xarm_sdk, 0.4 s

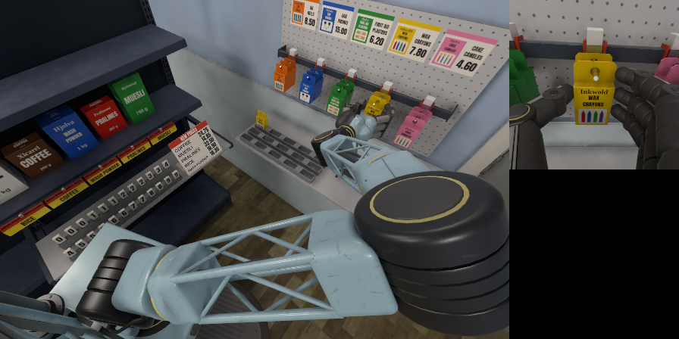R 800 -418 307, 91 -40 -11, -40 -91 1, 53, tips 0 -39 176, 30 36 178, 0 37 178, -30 37 179. Base. Camera 43 -285 835, 57 24 -78, 35 -94 -4
arm.set_servo_cartesian([800.2, -417.9, 307.4, 175.7, -83.7, -19.6])
arm.set_gripper_position(296)
arm.move_thumb(0.0, -39.1, 176.0)
arm.move_index(30.3, 35.9, 177.7)
arm.move_middle(0.0, 37.1, 178.2)
arm.move_ring(-30.3, 37.0, 178.5)
base.move(0.0, 0.0, 0.0)

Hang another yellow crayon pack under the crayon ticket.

arm.set_servo_cartesian([801.3, -418.2, 306.2, 176.0, -83.6, -19.9])
arm.set_gripper_position(312)
arm.move_thumb(0.0, -40.1, 176.0)
arm.move_index(30.3, 38.0, 177.8)
arm.move_middle(0.0, 38.1, 178.2)
arm.move_ring(-30.3, 38.8, 178.6)
